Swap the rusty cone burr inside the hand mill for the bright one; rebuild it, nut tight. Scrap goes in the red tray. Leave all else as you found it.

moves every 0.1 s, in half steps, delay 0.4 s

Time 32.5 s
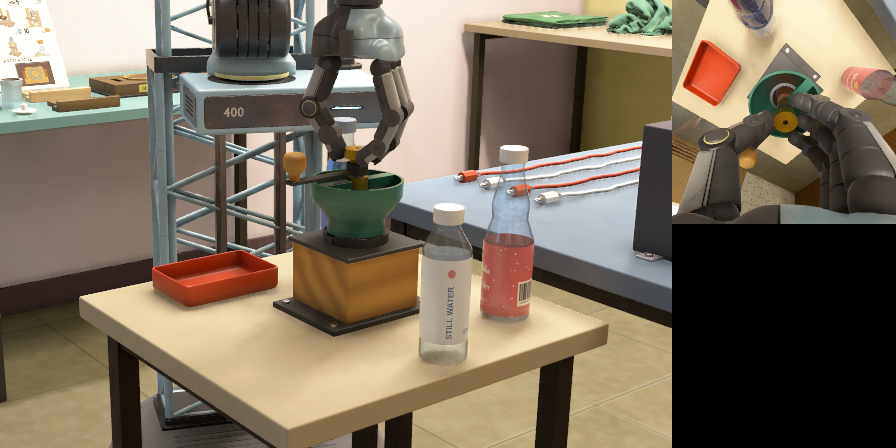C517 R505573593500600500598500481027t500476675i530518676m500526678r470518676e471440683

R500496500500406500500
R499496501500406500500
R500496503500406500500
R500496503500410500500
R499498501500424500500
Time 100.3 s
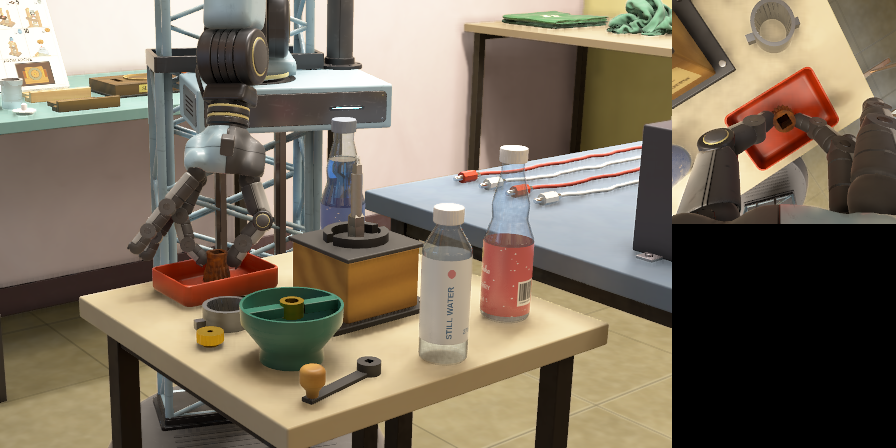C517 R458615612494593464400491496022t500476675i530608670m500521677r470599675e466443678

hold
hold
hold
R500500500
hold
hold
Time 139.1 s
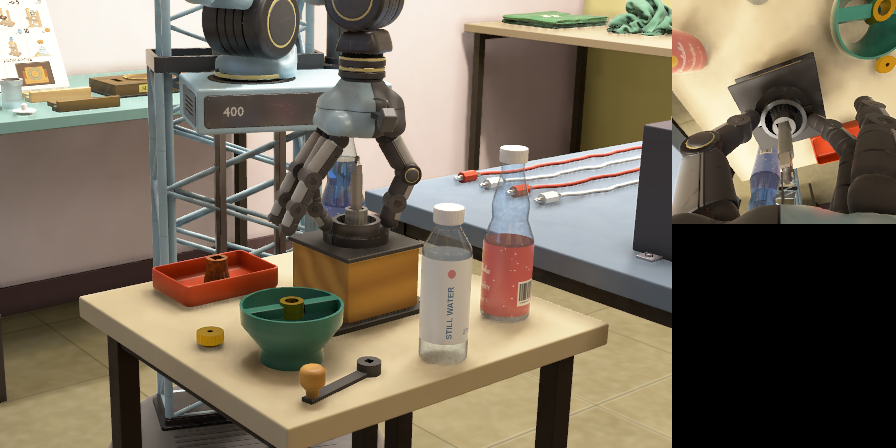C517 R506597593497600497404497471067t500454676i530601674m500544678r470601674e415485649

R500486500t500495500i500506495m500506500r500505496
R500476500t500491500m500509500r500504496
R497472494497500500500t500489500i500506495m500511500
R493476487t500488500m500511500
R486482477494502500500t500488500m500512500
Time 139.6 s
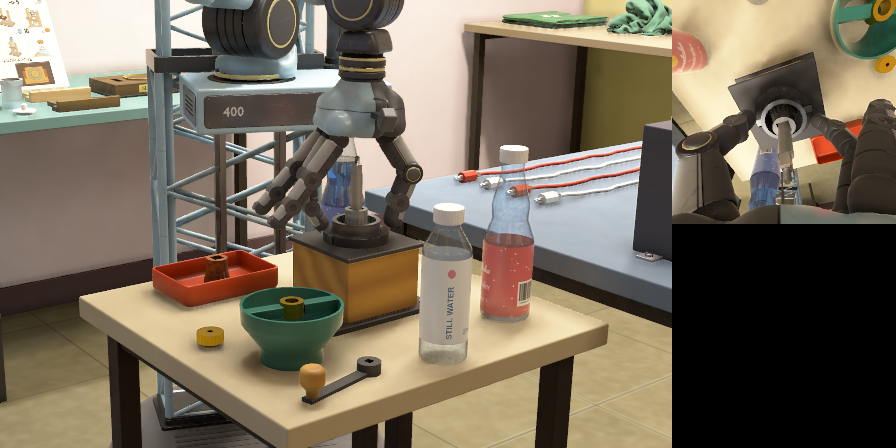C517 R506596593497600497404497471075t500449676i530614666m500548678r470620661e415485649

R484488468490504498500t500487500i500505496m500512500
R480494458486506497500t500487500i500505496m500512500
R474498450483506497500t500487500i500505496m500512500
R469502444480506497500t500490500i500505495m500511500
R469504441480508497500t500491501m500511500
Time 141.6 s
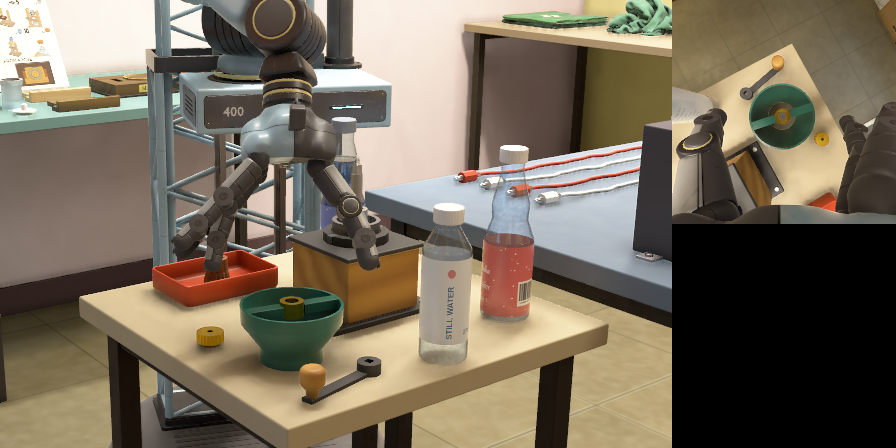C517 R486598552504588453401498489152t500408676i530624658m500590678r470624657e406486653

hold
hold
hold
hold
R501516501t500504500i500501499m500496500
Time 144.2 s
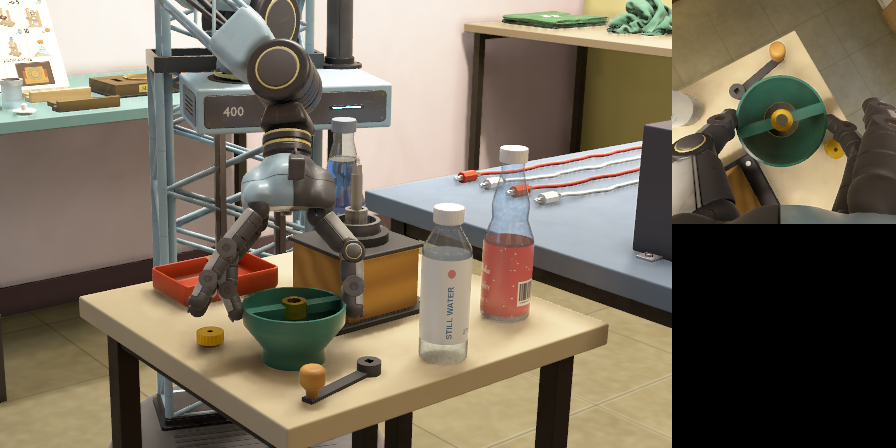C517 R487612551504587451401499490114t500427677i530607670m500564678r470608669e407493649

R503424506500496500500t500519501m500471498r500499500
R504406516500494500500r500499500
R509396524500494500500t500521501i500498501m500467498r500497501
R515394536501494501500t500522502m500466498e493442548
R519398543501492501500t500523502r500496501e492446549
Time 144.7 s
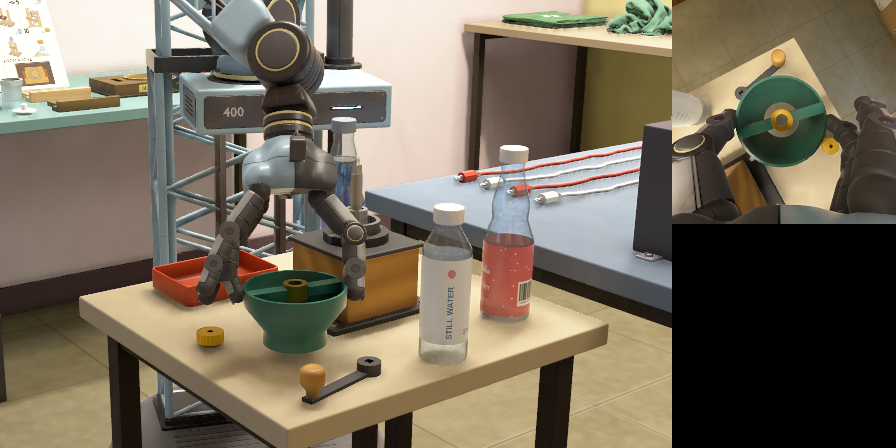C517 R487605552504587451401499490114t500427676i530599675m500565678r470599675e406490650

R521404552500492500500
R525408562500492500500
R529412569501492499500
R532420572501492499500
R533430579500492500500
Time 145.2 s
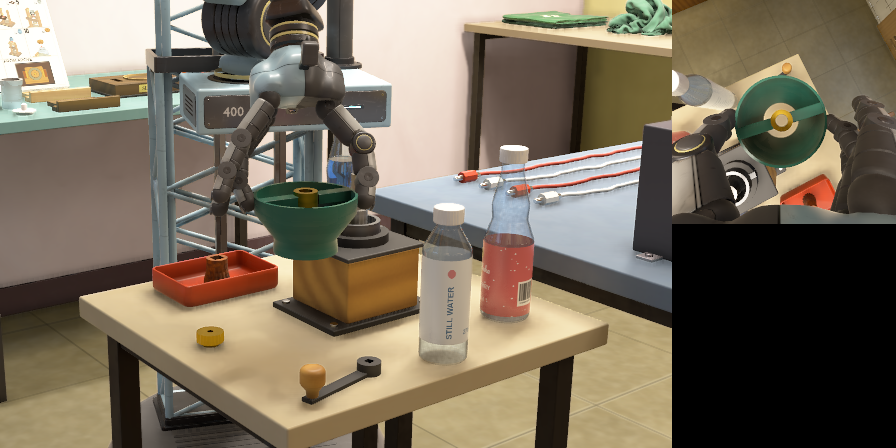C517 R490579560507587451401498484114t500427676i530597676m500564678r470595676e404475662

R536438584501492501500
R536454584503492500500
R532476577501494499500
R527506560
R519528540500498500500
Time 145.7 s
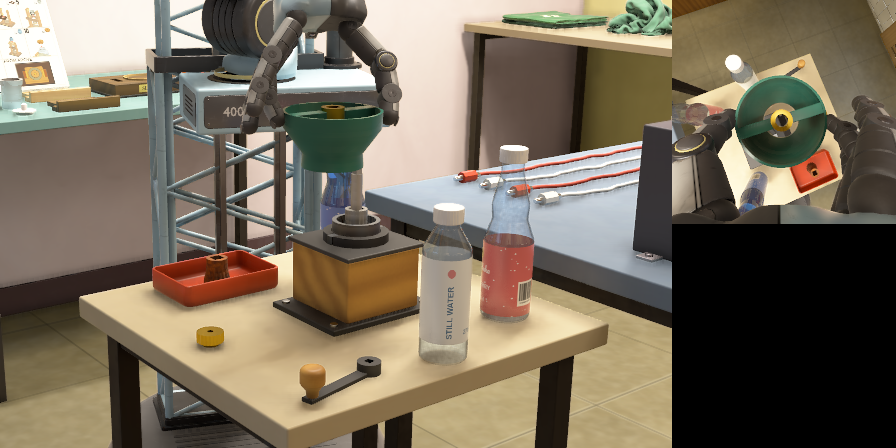C517 R498558579510587451403498477114t500427676i530597676m500564678r470594676e405460678

R511550520
R503560506501498499500
R499564501
R500560500e502522468
R501550501e504518472
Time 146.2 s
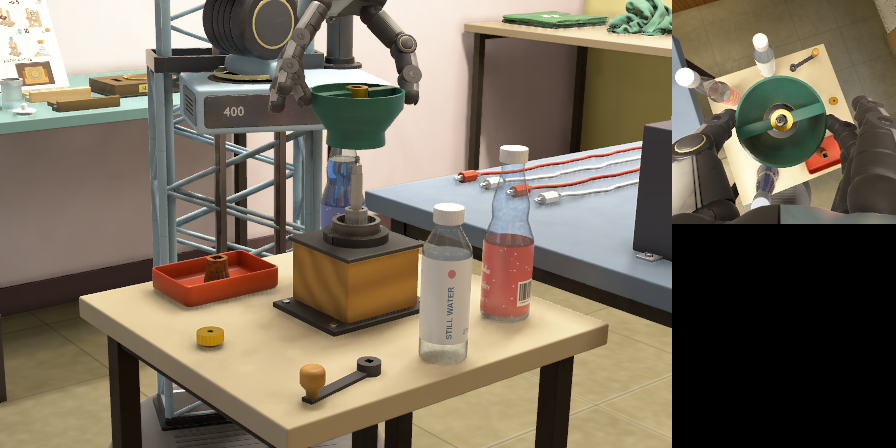C517 R505557594512587452404498474114t500427676i530597676m500564678r470594676e407453687

R501536501e505514479
R499518501
hold
hold
hold
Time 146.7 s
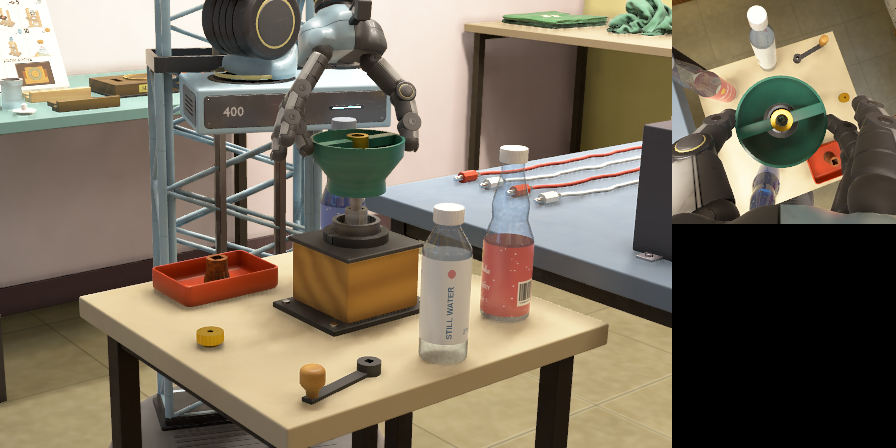C517 R505573594513587452404499473114t500427676i530597676m500564678r470594676e408457679

hold
R501504499
R501510499
R501520499
R500526500
R499530501
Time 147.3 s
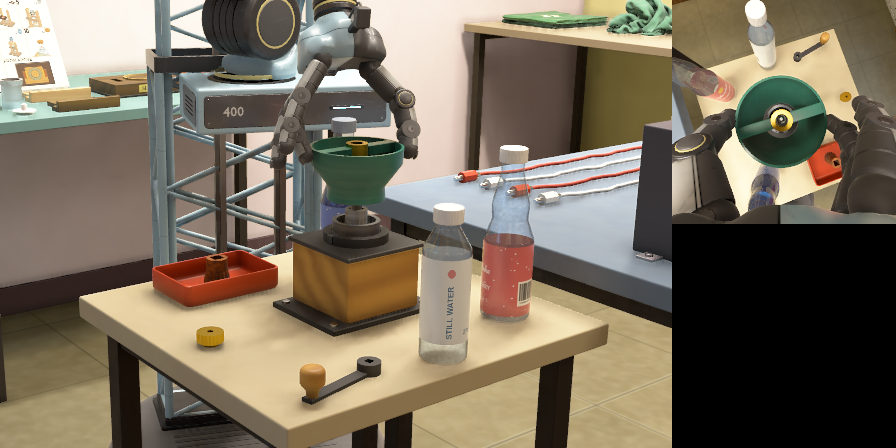C517 R505574595513587452404499473114t500427676i530597676m500564678r470594676e408458678

R500528500
R500524500
R501518501
R499514501
R499510501
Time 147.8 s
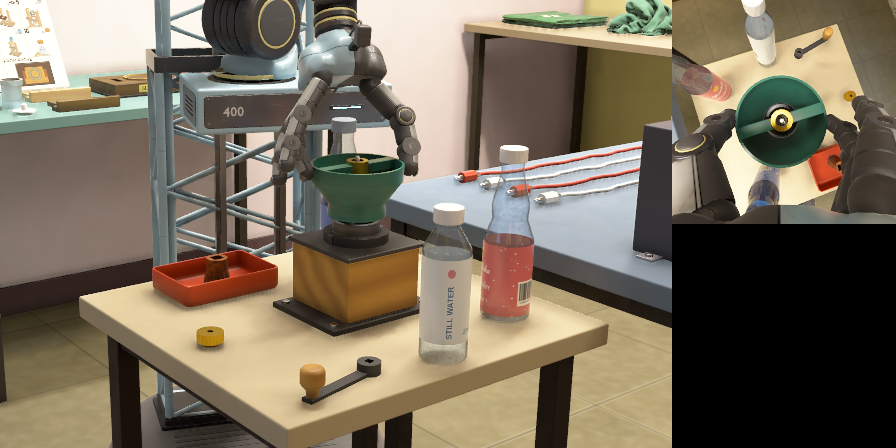C517 R505581594512587452404499473114t500427676i530597676m500564678r470594676e409460675

hold
hold
hold
hold
R500500500
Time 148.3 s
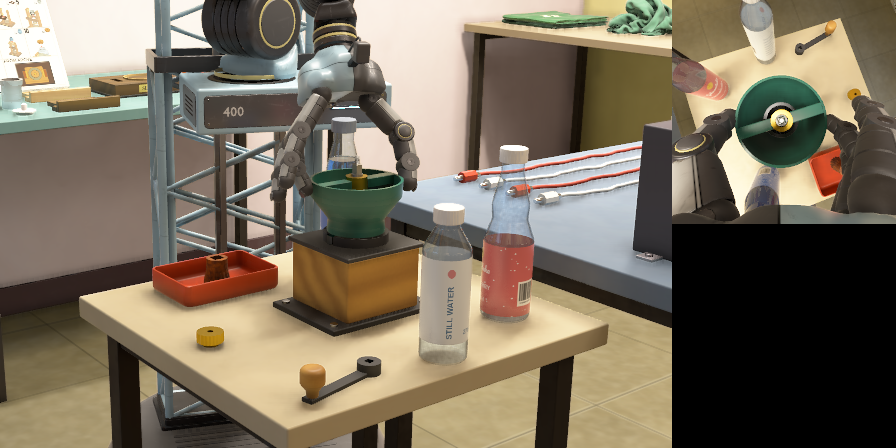C517 R505585594513587452404499473114t500427676i530597676m500564678r470594676e409462672

R500502500
R500508500
R500498500
hold
hold
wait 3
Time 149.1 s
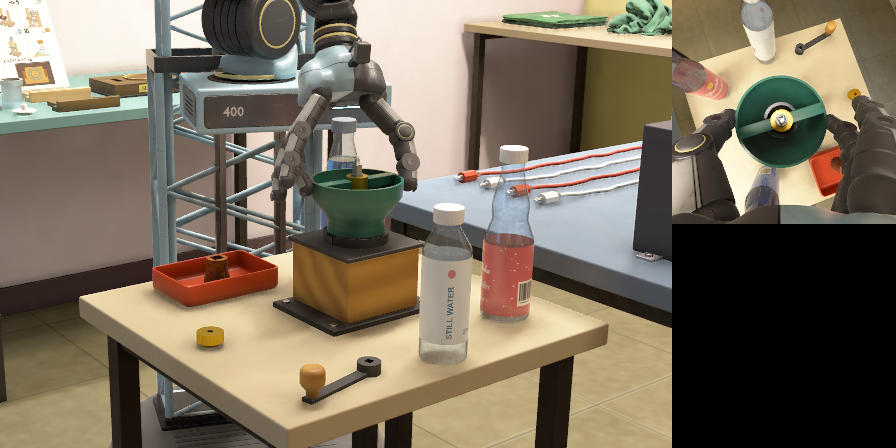C517 R505585594512587452404499473114t500427676i530597676m500564678r470594676e410462672

R500498500t500521501i500499500m500470498
Rt500509501m500486500
Rt500499500i500501500m500500501
Ri500501500m500501500
Rt500499500
Rt500499500
Rt500498500i500501499m500501500r500502499
Rt500493501i500506497m500507500r500507497
Rt500490501i500515491m500514500r500518490
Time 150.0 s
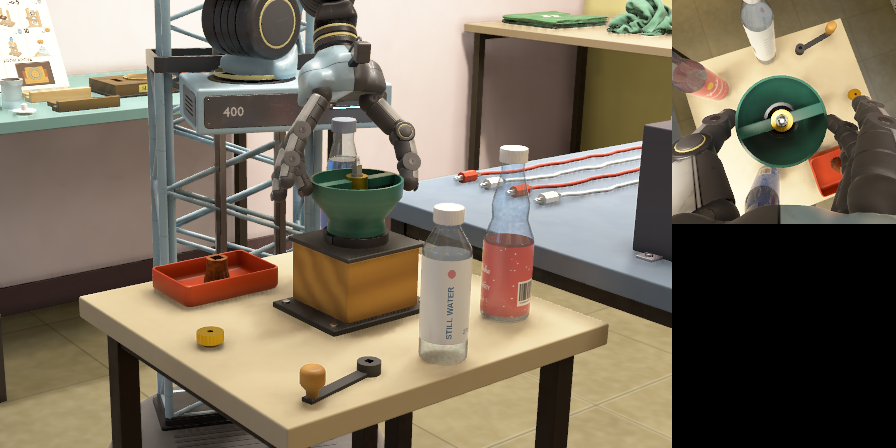C517 R505585594512587452404499473118t500425676i530597676m500566678r470594676e410462672

Rt500492500i500520487m500512500r500518490
Ri500519487m500507500r500516490
Rt500500499i500514489m500501500r500512492
R500496500i500509492m500499500r500512491
R500482500t500504500m500495500
R500466497t500507500m500492500
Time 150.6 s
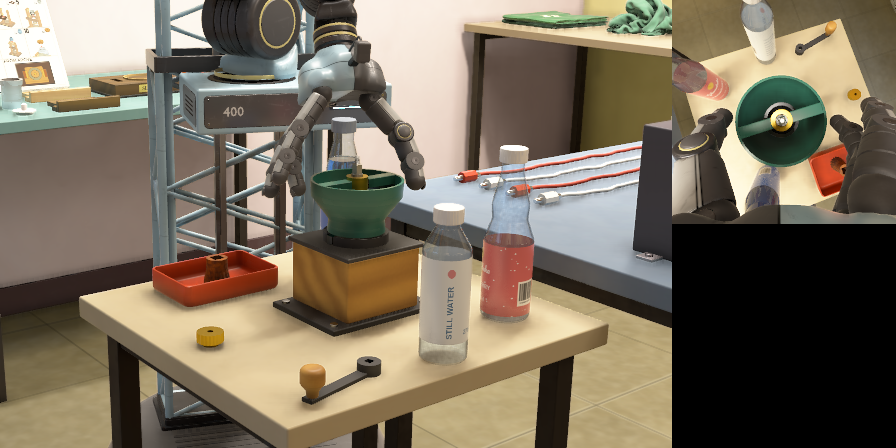C517 R505585594513587452404499473139t500415677i530609669m500578678r470608669e410462672

R498458486500502500500t500510500m500490500
R494460470501506501500t500511500m500489500
R492470445503510500500t500509500m500489500
R489480425503514500500t500507500m500489500
R486494409503516500500t500506500m500489500e508534454
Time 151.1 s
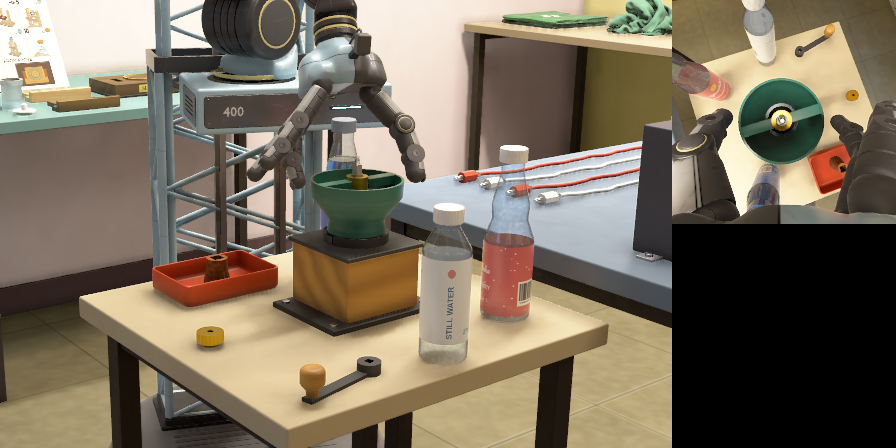C517 R505581594513587452404499473134t500418676i530620661m500575678r470625657e410460674

R486504403503518500500t500507500m500489500e514542445
R486514401503518500500t500508500m500488500e520544443
R487518402501518501500t500509500m500488500e527544441
R487524402501520501500t500510500m500490500e530548441
R486532403501520501500t500510500m500495500e533550441
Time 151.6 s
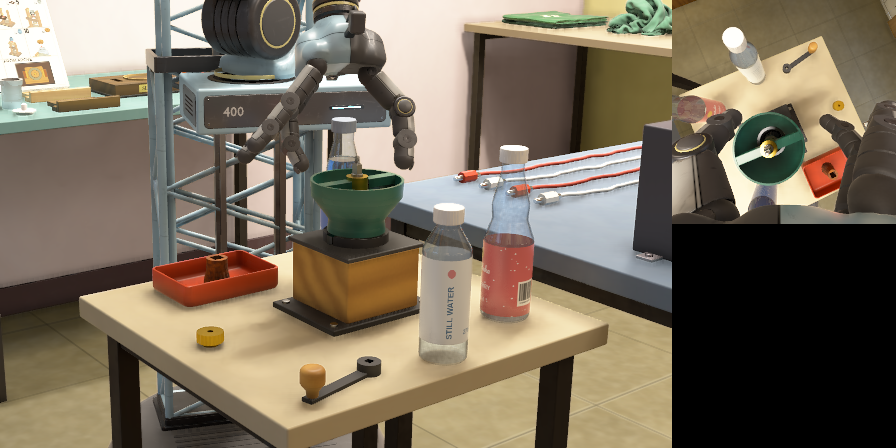C517 R503574579508588453402499482105t500430676i530619662m500559678r470625657e411462670

R487538405499520501500t500509500m500496500e534554443
R487542408499520501500t500509500m500498500
R487550413499520501500t500509500
R488556418499520501500t500499500i500505495m500498500
R489564425499518501500t500507498i500504497m500486497r500498502
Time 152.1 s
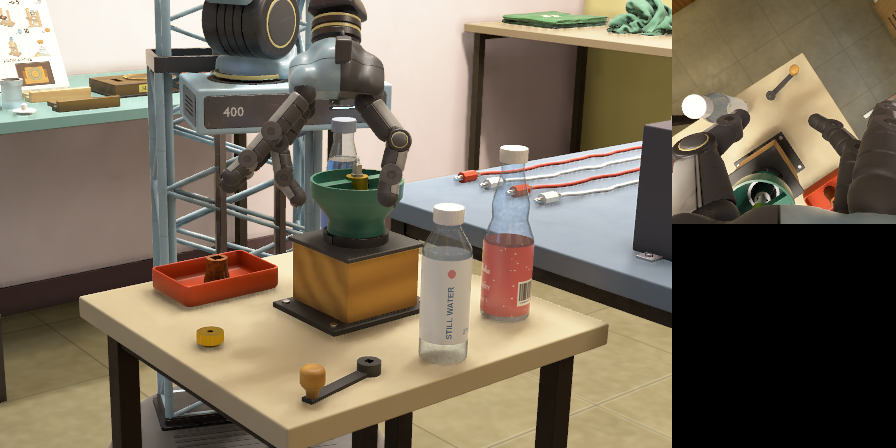C517 R499580553499590456400499499079t500442676i530619662m500544678r470625657e418475654

R492568433499518501500t500501500i500505495m500500499r500499500
R493570449497516503500t500505499m500503500
R497564465497512503500t500503500r500502498
R498554480497508500500t500503500
R499542490497506500500
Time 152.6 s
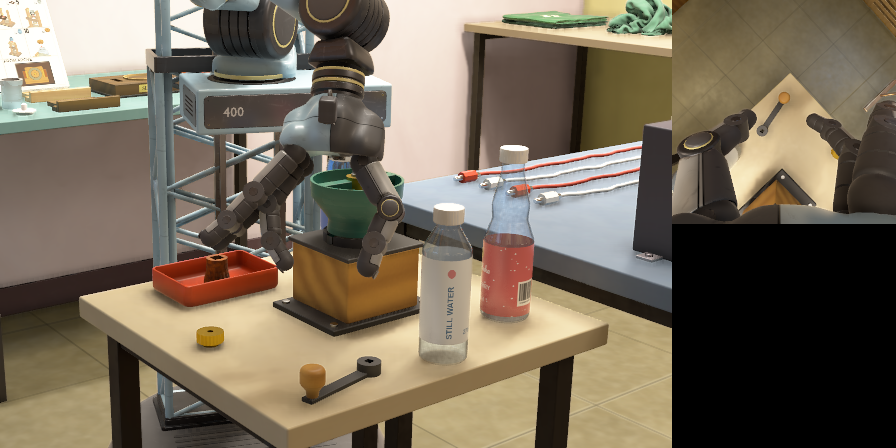C517 R496593531491590457401498516067t500450676i530620661m500540678r470625657e427491640

R499524499
hold
hold
hold
hold
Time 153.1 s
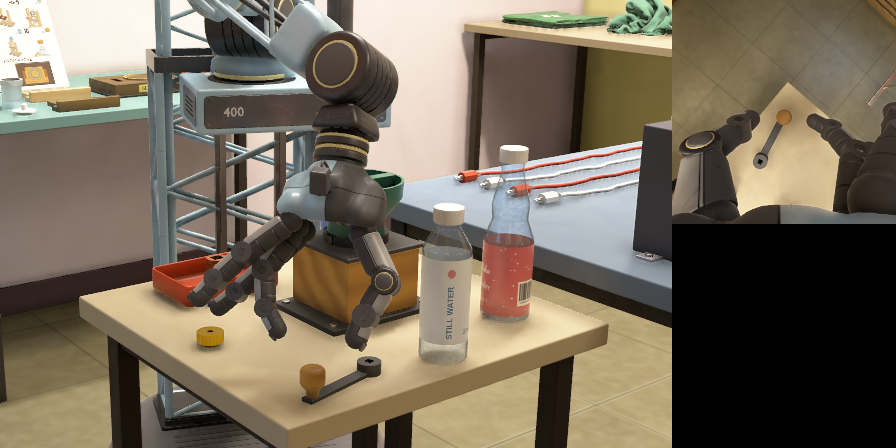C517 R494609522486590458403497526064t500455676i530624657m500542678r470622659e434503633

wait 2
R499514499t500503500m500497500r500502498
R499530499500498500500t500507500m500493500
R497540500t500510500m500490500
R497540500t500512500m500488500
R499532501t500512500m500488500
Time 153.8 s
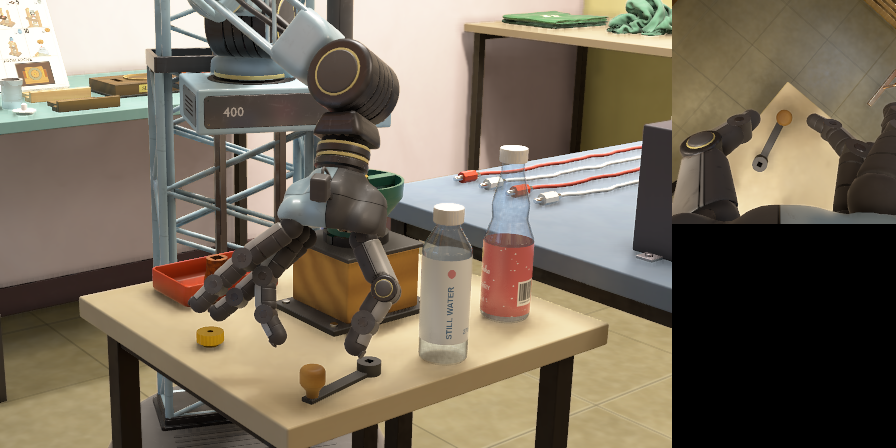C517 R495610522486589457404497526064t500455676i530624657m500542678r470623659e434503633

R500524500t500512500m500488500
R497510500t500512500m500488500
R497504500t500505500m500497500
Rt500508497i500498502m500488496r500501499
Rt500518492i500496504m500472487r500498502
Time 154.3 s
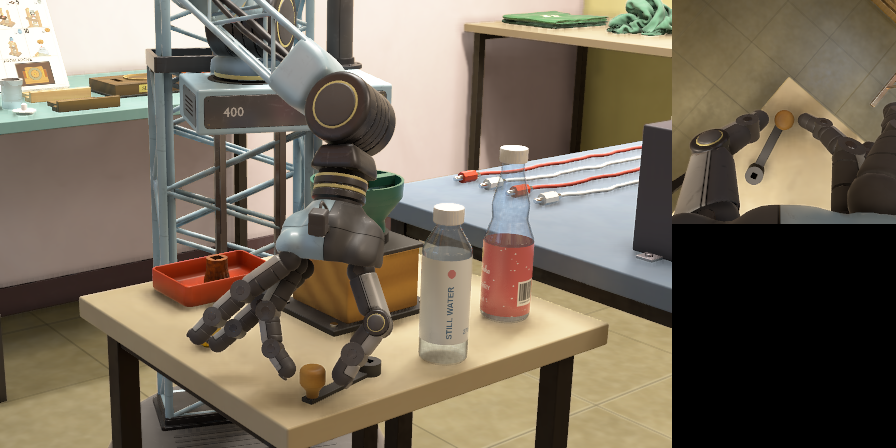C517 R494619522486589457403497525036t500468676i530624657m500528678r470622659e435508631

Rt500528487i500493506m500458477r500495504
Rt500528487i500492506m500457476r500492506
Rt500529487i500492506m500457476r500492506
Ri500492506r500494504
Ri500492505r500498501
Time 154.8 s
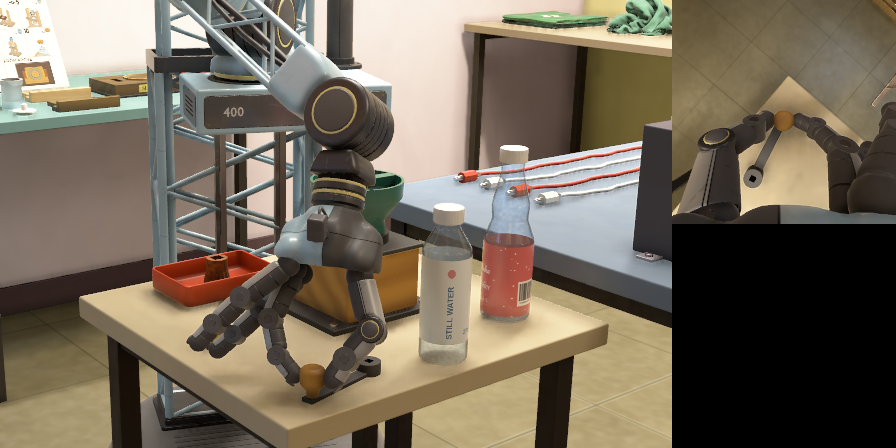C517 R494620522486589457403497525021t500476675i530622659m500521677r470620661e435508631

Rt500528487i500492505
Ri500492505r500503498
Ri500492505r500504497
R500496500i500492505r500504497
R500486500i500491504
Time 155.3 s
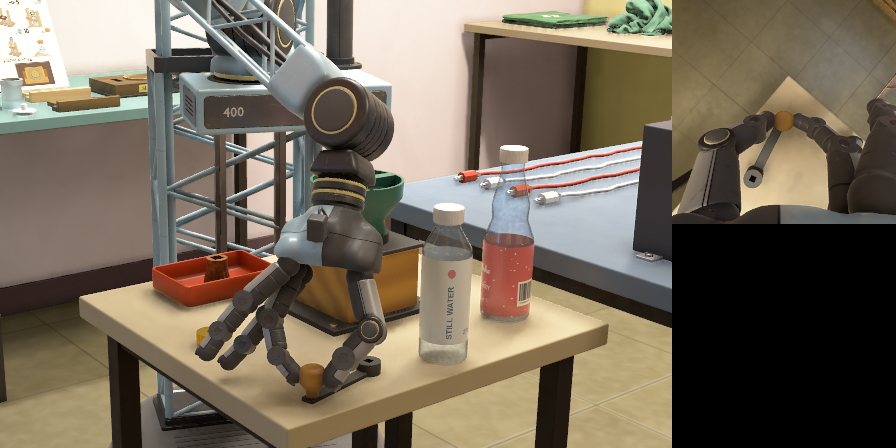C517 R494620522486589457403497525020t500477675i530610668m500520677r470605672e435508631

R501474501
R501452504i500495502e490478510
R500432508500502500500
R498414518500504500500
R496406531500508500500
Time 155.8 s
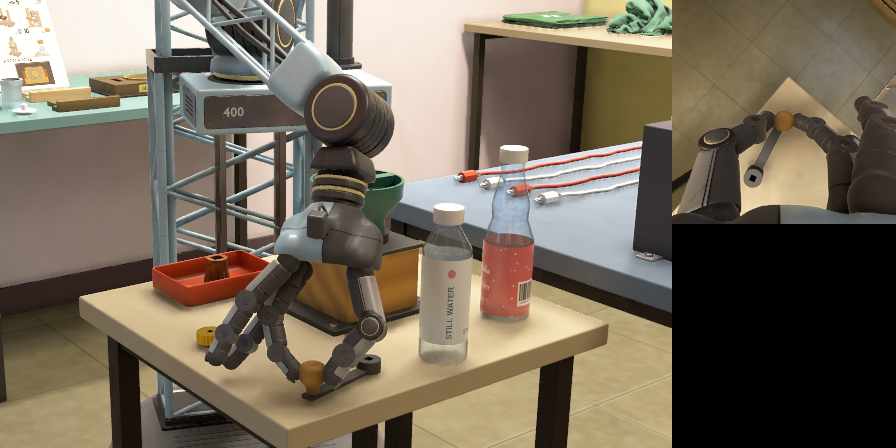C517 R494618522486589457403497525020t500477675i530598675m500520677r470602674e435508631

R496404545501508499500
R494410555503508500500
R494418563503508500500
R492422571501510501500
R491428578500510500500
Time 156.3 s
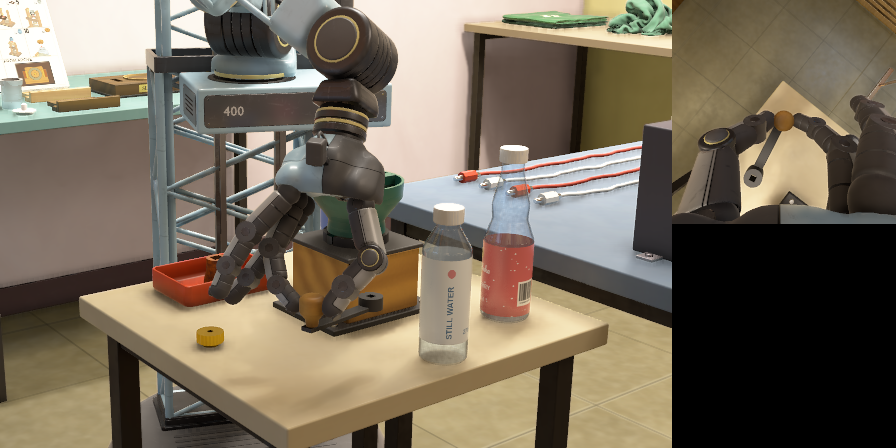C517 R493599527484589457404497529020t500477675i530595676m500520677r470602674e432497636

R491434583501508499500
R489442587503508500500e480436560
R490446592503508500500e484438562
R489454593501508501500e488438563
R489460593501508501500
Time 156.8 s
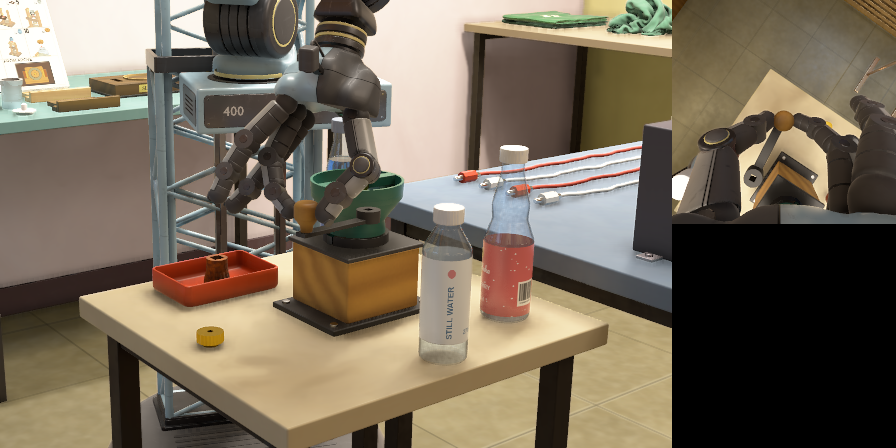C517 R491578545481589458407498537020t500477675i530595676m500520677r470602674e428477649

R491470583503508500500
R494480572503506500500
R494492555503504500500
R495502538
R497508520
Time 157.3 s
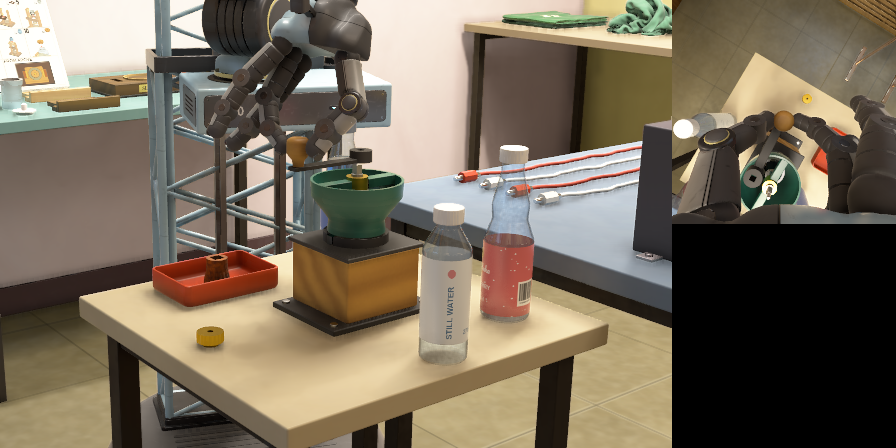C517 R488566568478589459410497543020t500477675i530595676m500520677r470602674e424460666

R498510507
hold
hold
hold
hold
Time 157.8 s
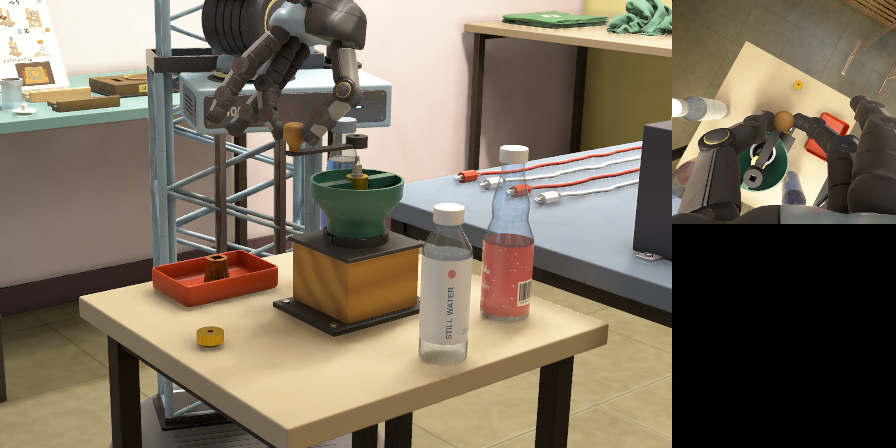C517 R487565579477589461411497545020t500477675i530595676m500520677r470602674e424452674

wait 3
R507496502498502510500
R511492503497502520500
R513500502498500516500
R504512499
R496518498
R500518500
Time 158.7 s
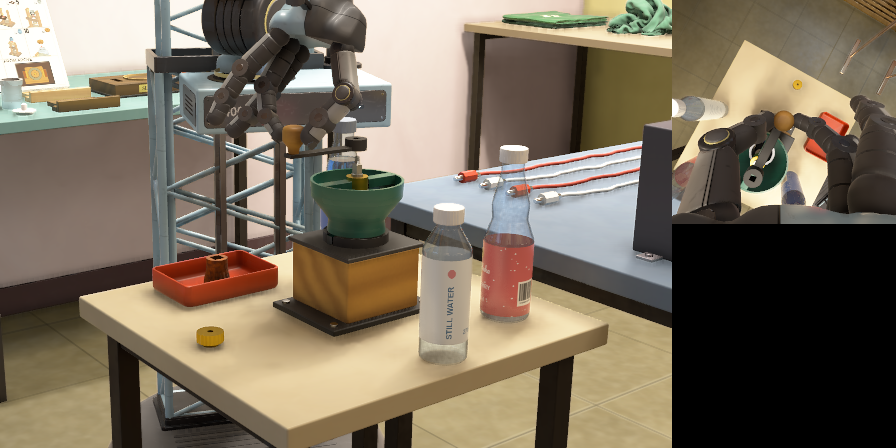C517 R487565579475589461411495546020t500477675i530595676m500520677r470602674e425453674

R503512503
R500508500
R497504500
R497502500
R494502500
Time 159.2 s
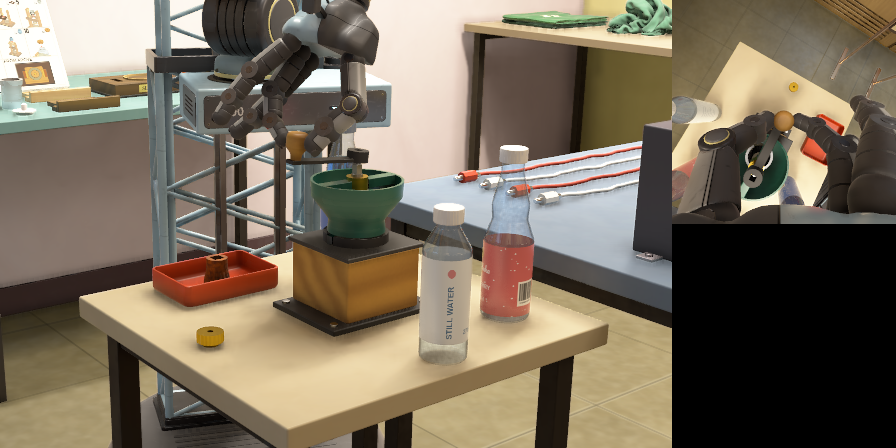C517 R488568579469586460412489546020t500477675i530595676m500520677r470602674e430453671

R494506500499500499500
R496510501497500494500
R497512503497500491500
R497514500497500494500e483508500
R499514499499500496500
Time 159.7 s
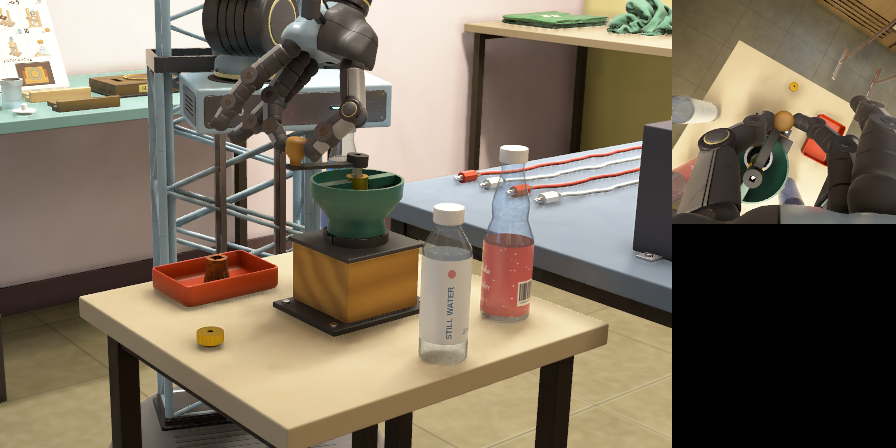C517 R488569579469586460412489546020t500477675i530595676m500520677r470602674e430454670

R497514497503500494500
R496510498506500492500
R496508498504500493500
hold
hold
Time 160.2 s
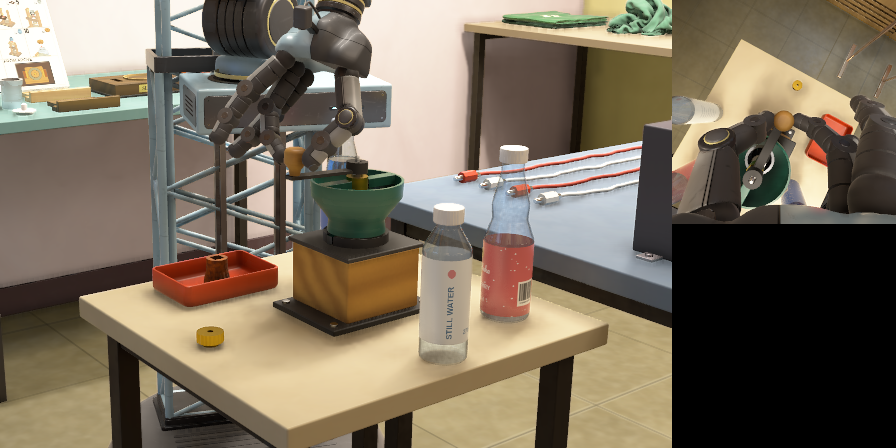C517 R487573579473587459412495546020t500477675i530595676m500520677r470602674e427455670

hold
R500498500t500515494m500476490r500503498
Rt500501500m500499500r500501500
Rt500499500m500501500
hold
Rt500499499m500500499
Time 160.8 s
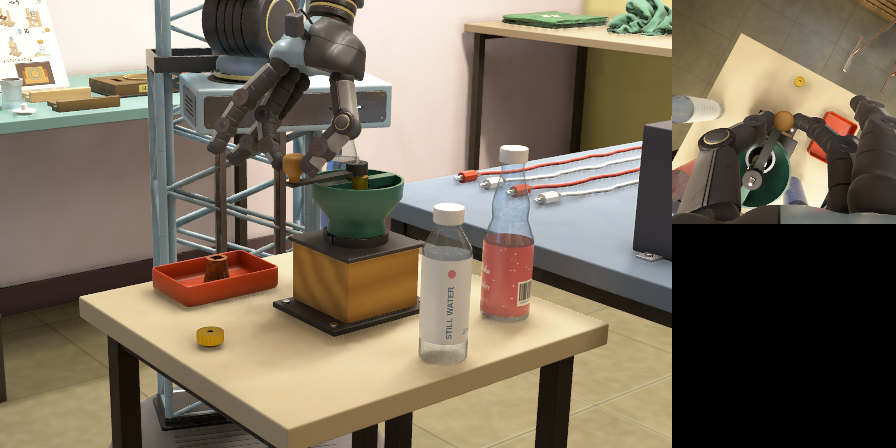C517 R487574579477589461411497546020t500477675i530595676m500520677r470602674e424457670

Rt500499500i500502499m500500499
Rt500495500i500507497m500505500r500505497
Rt500492500i500516492m500508500r500513491
Rt500493501i500517490m500507501r500515489
Rt500496501i500516490r500510493
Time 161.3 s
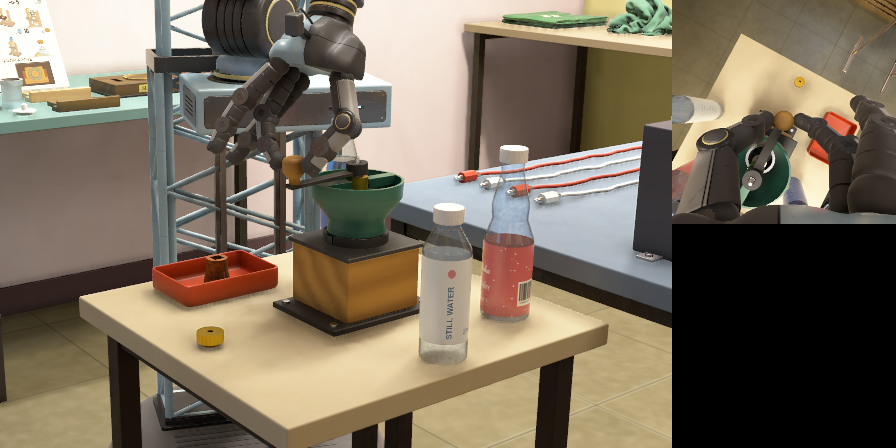C517 R487574579477589461411497546025t500475675i530595676m500523677r470602674e424456670

Ri500515489r500511491
Ri500511491r500509493
R500498500i500508494
R500486500
R500472500r500502498
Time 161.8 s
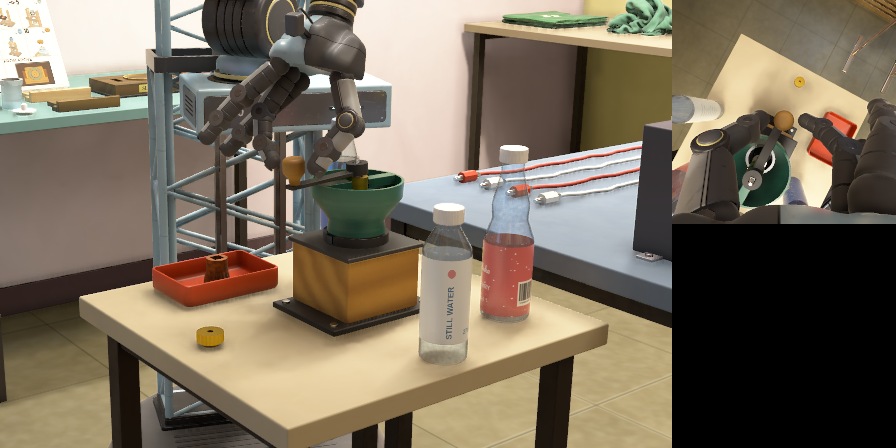C517 R487574579477589461411497546039t500467676i530614665m500530678r470617664e424456670

R500464500
R500464500r500501499
R500478500
hold
R500500500
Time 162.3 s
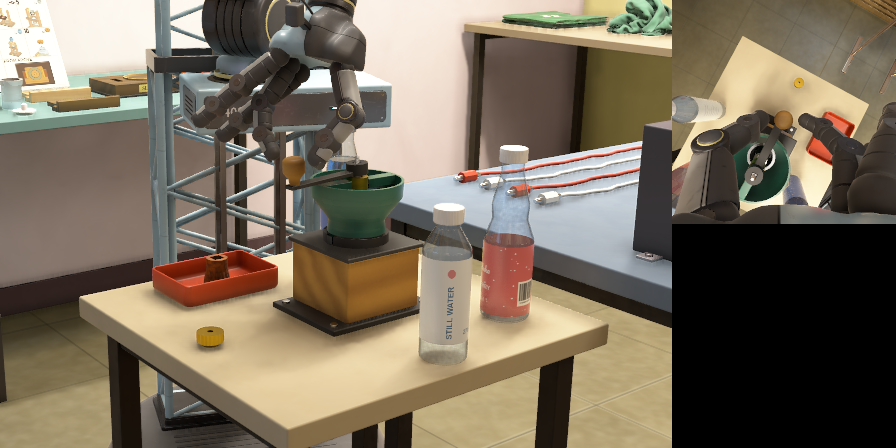C517 R487570579477589461411497546040t500467676i530624657m500530678r470624658e424455671

hold
hold
Rt500492503i500496504m500509503r500496504
Rt500472506i500485511m500527505r500485511
Rt500453503i500474517m500542503r500475517
Rt500449498i500476515m500550497r500471517
